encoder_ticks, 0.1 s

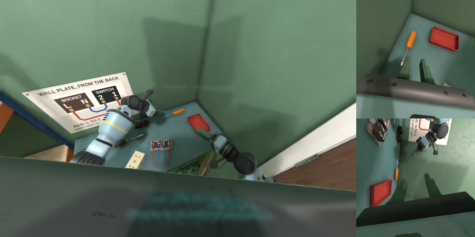R joints 1 19 -19 121 59 -33 -149, 407 -65 982, 65 74 -13, -17 31 94, 44. L joints 40 18 -21 78 55 -66 -39, 589 156 916, 45 -58 -68, -79 -61 0, 22. Torso joints 520. Base. Head 5 49. Camera 86 8 1441, 65 6 -76, 9 -100 0
2059,2261,1831,3421,2716,1671,351,44,2499,2257,1812,2941,2679,1298,1607,22,520,0,0,2048,2109,2606

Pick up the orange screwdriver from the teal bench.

2056,2261,1831,3424,2715,1672,350,44,2496,2258,1812,2947,2678,1297,1610,22,520,17,6,1998,2109,2606
